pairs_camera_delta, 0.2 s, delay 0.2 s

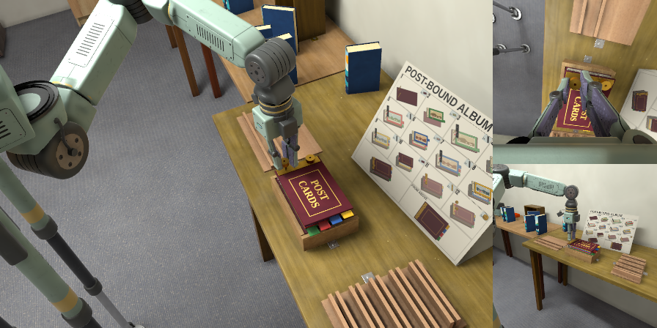R 80 -11 986, 16 68 71, 86 -45 24, 18. Camera 817, -15 -69 -71

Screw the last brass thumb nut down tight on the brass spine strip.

position x=+2 y=+3 z=+3 rotation rx=-0.6 ry=-2.9 rz=-2.2 grip=-18
